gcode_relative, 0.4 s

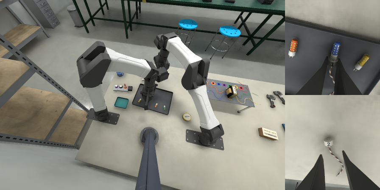R 439 -1 48, 10 8 -99, -44 90 3, 33. L 212 55 21, 6 -1 -100, 6 100 -1, 16. Camera -95 15 629, 49 11 -86, 22 -97 0

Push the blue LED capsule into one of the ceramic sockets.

T1 G91 G1 X-0.2 Y-0.6 Z-1.5 A-0.3 B0.1 C0.7 S32.7
T2 G91 G1 X0.0 Y-0.1 Z0.0 A0.5 B-0.2 C-0.1 S11.9
